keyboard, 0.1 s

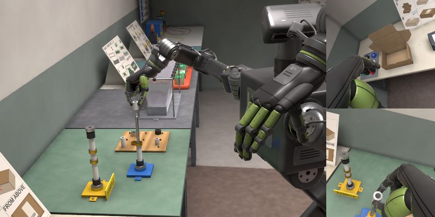R -121 477 1353, -10 90 -43, -97 1 24, 5, tips 15 32 123, 16 60 124, 7 45 63, -10 43 56, -22 41 51. L 171 300 618, 0 100 0, 96 0 27, 96, tips 15 12 123, 21 -106 124, 4 -106 125, -13 -107 122, -28 -104 102. Base. Camera 757, -2 35 94, 100 5 0

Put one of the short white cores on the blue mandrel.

R> f4 x5
